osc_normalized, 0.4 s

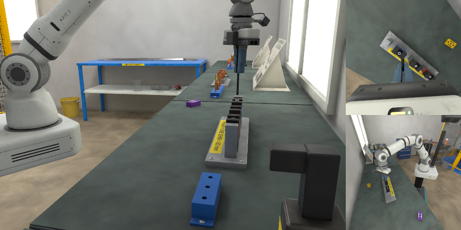R 574 -383 206, -3 0 -100, -19 -98 1, 5. Base. Camera -192 -951 323, 63 73 -27, 75 -66 -2

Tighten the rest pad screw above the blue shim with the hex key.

[0.084, 0.070, -0.042, 0.005, -0.016, 0.327, 1.00, 0.000, 0.000, 0.000]
